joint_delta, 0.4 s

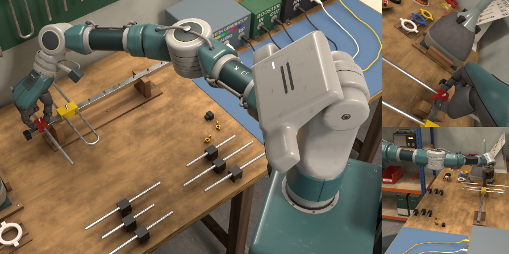R joints 84 36 -96 41 126 -60 -64, 708 -249 89, -1 -1 -100, 54 84 -1, 8, tips 15 31 124, 15 63 125, 6 45 62, -10 43 56, -22 42 51. Torso joints 615. Base. Camera 71 468 1086, 21 -62 -76, -95 -32 0

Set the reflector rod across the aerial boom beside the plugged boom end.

R501498501497499497500502t500498500i500502500m500500500r500499500l500500500 B500500500
